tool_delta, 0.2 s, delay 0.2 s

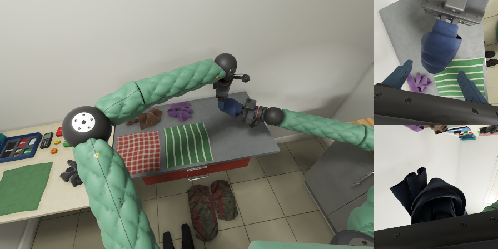R 155 657 672, -94 -5 34, -34 19 -92, 4. L 127 601 671, 8 97 23, -31 25 -92, 90. Base. Camera 1645, -6 75 65, 100 7 0

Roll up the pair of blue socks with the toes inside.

R500500500500500527496 L500510509510500502504 B500500500
